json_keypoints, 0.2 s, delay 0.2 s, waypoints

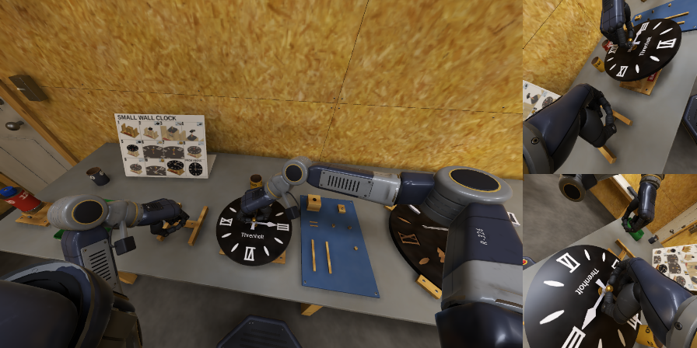R 405 80 127, 0 2 -100, -21 98 2, 6, tips 17 32 106, 21 62 107, 7 45 65, -10 42 58, -22 41 52. L 331 303 144, 0 0 -100, -82 57 0, 0, tips 17 -40 106, 20 -51 108, 7 -44 68, -10 -41 60, -22 -40 55. Base. Camera 114 13 634, 70 10 -70, 15 -99 0
{"right": {"points": [405.9, 77.2, 246.8, 408.0, 67.1, 126.5, 402.6, 92.8, 127.2], "thumb": [17.1, 32.2, 105.8], "index": [20.5, 62.1, 107.1], "middle": [6.7, 44.8, 65.5], "ring": [-10.0, 42.0, 57.8], "little": [-22.2, 41.2, 52.5]}, "left": {"points": [330.9, 303.3, 263.7, 322.9, 308.6, 143.7, 339.4, 297.2, 143.8], "thumb": [17.1, -39.8, 105.8], "index": [19.7, -51.3, 107.6], "middle": [6.7, -43.7, 67.7], "ring": [-9.8, -41.1, 60.4], "little": [-21.8, -39.8, 54.7]}, "base": [0.0, 0.0, 0.000]}

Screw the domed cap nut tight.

{"right": {"points": [406.9, 77.0, 247.7, 407.5, 69.9, 127.5, 403.3, 89.5, 128.0], "thumb": [10.0, 37.7, 104.7], "index": [27.0, 55.0, 106.2], "middle": [6.7, 44.8, 68.5], "ring": [-10.0, 41.9, 60.5], "little": [-21.3, 40.8, 53.7]}, "left": {"points": [331.3, 303.3, 263.7, 322.6, 308.7, 143.7, 339.6, 297.2, 143.7], "thumb": [17.4, -41.0, 105.1], "index": [19.7, -48.3, 106.6], "middle": [6.7, -43.8, 67.2], "ring": [-9.9, -41.0, 60.5], "little": [-21.2, -40.2, 54.2]}, "base": [0.2, 0.5, -0.001]}
